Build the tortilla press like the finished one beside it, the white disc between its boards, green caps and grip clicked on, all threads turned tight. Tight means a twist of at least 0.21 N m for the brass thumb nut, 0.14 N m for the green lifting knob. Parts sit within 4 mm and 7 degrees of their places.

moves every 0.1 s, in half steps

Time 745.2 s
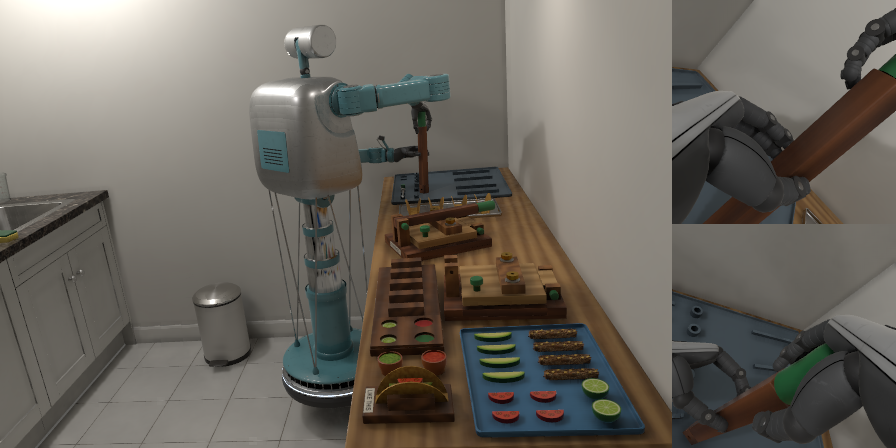C518 R579612879498600499567502574045t515517624i524577625m507577625e584562790 L578639880553502415415497447022t516473624i524435625m506435625e463628894

R497446497
R499426498
R499418498
R500422500500500500500
R500432500
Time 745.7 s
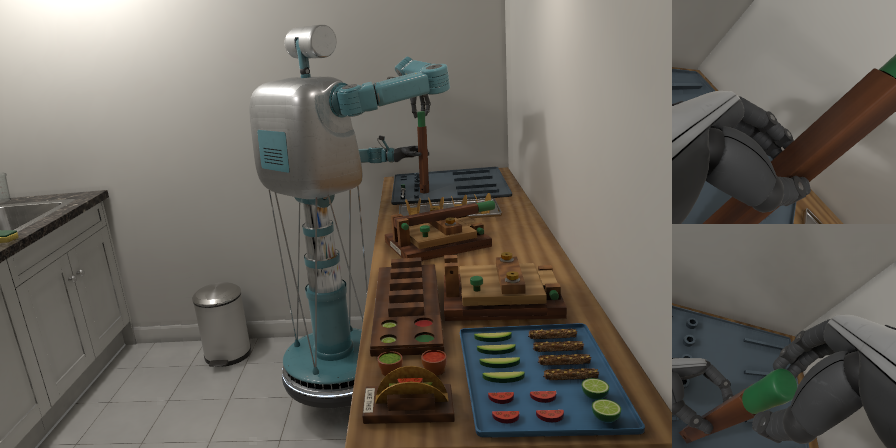C518 R579594879498600499567502574045t515517624i524577625m507577625e583553790 L578639880553502415415498447022t516473624i524435625m506435625e463628894

R500458500
hold
Lt501478493
hold
hold
hold
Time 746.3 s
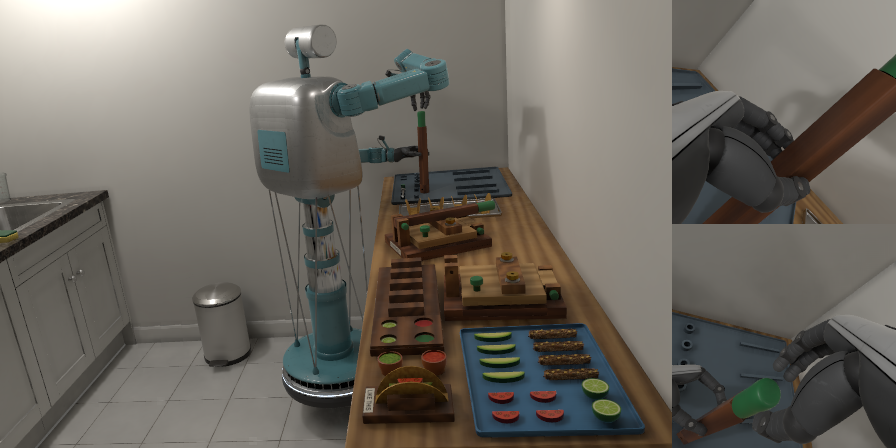C518 R579589879498600499567502574045t515517624i524577625m507577625e582551790 L578639880553502415415497447022t515473624i524435625m506435625e463628894

hold
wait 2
R503520503t500503500m500499500
R504536505t500510499i499497500m500496499e501510502
R504542505t500503500i500499501m500499500
R505536503t500509499i499496500m500495499
